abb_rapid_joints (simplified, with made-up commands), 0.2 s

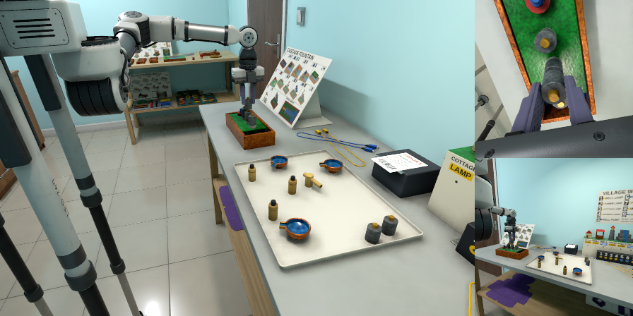R joints -76 107 97 94 74 82 -101, 708 264 941, -1 0 -100, 100 -8 -1, 26. Torso joints 624. Base. Camera 315 -689 1262, 29 83 -48, 93 -35 -4
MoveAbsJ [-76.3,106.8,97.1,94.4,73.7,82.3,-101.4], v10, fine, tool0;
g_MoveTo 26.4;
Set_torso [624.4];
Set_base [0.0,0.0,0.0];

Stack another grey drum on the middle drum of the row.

MoveAbsJ [-76.4,105.6,96.8,94.6,75.0,82.6,-101.7], v30, fine, tool0;
g_MoveTo 14.4;
Set_base [-0.1,-0.1,0.0];
